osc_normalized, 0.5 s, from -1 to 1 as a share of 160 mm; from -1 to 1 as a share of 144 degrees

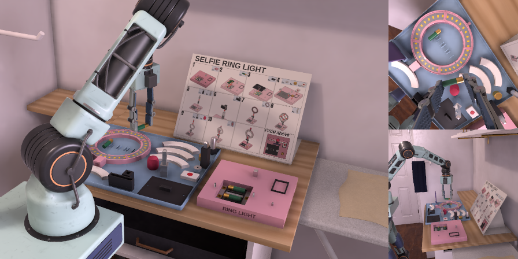R 533 103 136, 1 0 -100, 95 -32 0, 49. Base. Camera -559 -526 754, 82 34 -45, 41 -91 5

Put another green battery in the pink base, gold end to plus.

[-0.136, -0.750, -0.002, 0.002, -0.001, -0.171, 0.43, 0.000, 0.000, 0.000]
